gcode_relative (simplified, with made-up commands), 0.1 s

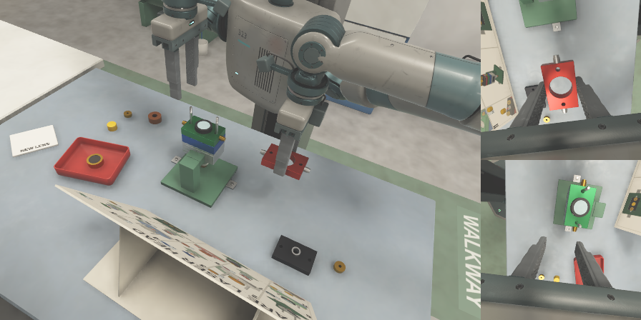R 410 18 1082, 1 0 -100, 96 29 1, 56. L 366 294 1024, 0 0 -100, -96 -29 0, 55. Camera 791 497 1495, -54 -41 -73, -68 73 9

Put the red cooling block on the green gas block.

T1 G91 G1 X-2.9 Y-17.7 Z-15.6
T2 G91 G1 X4.5 Y-17.1 Z13.5 A0.0 B0.0 C0.0 S45.2
